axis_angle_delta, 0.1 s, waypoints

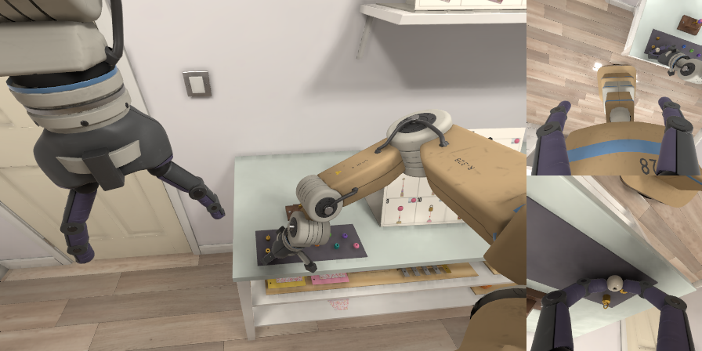R 382 -198 5, 36 11 -93, -30 96 0, 18, tips 0 -17 130, 0 18 131. L 284 23 384, 0 0 -100, 0 -100 0, 126, tips 0 75 146, 0 -74 147. Base. Camera 95 -35 607, 68 -29 -67, -40 -92 0

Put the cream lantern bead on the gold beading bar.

right position: -0.1 0.0 -0.1; rotation: 0.40 -0.57 0.72 0.7; gripper: 0.3; thumb: 0.0 -0.1 -0.1; index: 0.0 -0.4 -0.2
left position: 0.0 0.0 0.0; rotation: -0.71 -0.70 0.00 0.1
